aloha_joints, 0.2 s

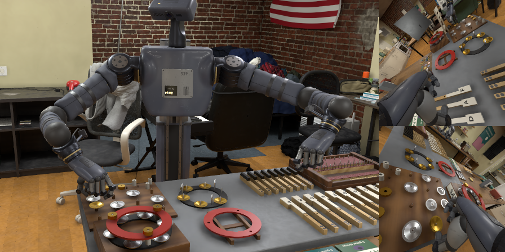R joints 43 47 -38 82 87 -73 -51, 566 -266 52, 0 2 -100, 38 92 2, 33, tips 16 14 109, 16 80 110, 6 44 74, -10 40 66, -21 39 60. L joints 55 63 -46 79 102 -75 -53, 559 385 132, 0 0 -100, -50 87 0, 31, tips 16 -15 107, 16 -79 108, 6 -44 74, -9 -40 66, -21 -39 59. Torso joints 673. Base. Camera 1655 -98 584, -96 9 -27, 9 100 3
[0.953, 1.093, -0.805, 1.373, 1.775, -1.302, -0.932, 0.32, 0.016, -0.015, 0.107, 0.016, -0.079, 0.108, 0.006, -0.044, 0.074, -0.009, -0.040, 0.066, -0.021, -0.039, 0.059, 0.750, 0.815, -0.667, 1.434, 1.523, -1.272, -0.889, 0.34, 0.016, 0.014, 0.109, 0.016, 0.080, 0.110, 0.006, 0.044, 0.074, -0.010, 0.040, 0.066, -0.021, 0.039, 0.060, 0.673, 0.000, 0.000, 0.000]

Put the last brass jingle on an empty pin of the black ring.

[0.953, 1.093, -0.805, 1.373, 1.775, -1.302, -0.932, 0.32, 0.016, -0.015, 0.107, 0.015, -0.079, 0.108, 0.006, -0.043, 0.073, -0.009, -0.040, 0.066, -0.021, -0.039, 0.060, 0.729, 0.807, -0.670, 1.420, 1.516, -1.250, -0.908, 0.35, 0.016, 0.014, 0.109, 0.016, 0.080, 0.110, 0.006, 0.043, 0.073, -0.010, 0.040, 0.066, -0.021, 0.039, 0.060, 0.673, 0.000, 0.000, 0.000]
